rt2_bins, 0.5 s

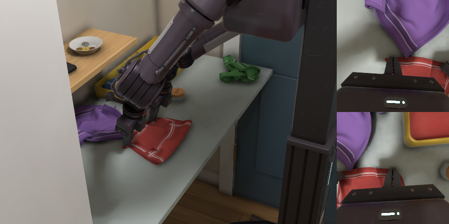R 446 -60 16, 26 0 -97, 0 -100 0, 2. L 451 98 16, 26 0 -97, 0 -100 0, 2. Base. Camera -323 1167 995, 42 -72 -55, -88 -48 -3

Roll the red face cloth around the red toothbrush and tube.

0 128 128 132 128 123 128 246 128 128 132 128 123 128 246 128 128 128
